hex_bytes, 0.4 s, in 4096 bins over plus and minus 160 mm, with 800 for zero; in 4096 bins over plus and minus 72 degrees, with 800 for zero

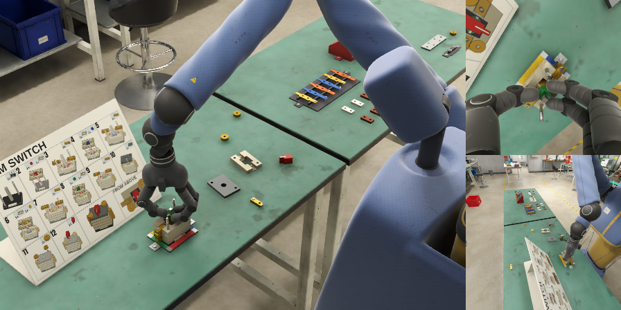R -160 1170 1241, 5 100 -2, 99 -5 -9, 9, tips 0 -18 158, 15 14 160, -15 14 160. Base. Camera 1236, 0 62 79, 100 0 0

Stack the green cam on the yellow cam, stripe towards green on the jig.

8037F585E800800800FFF800800800800800800800800800800800800
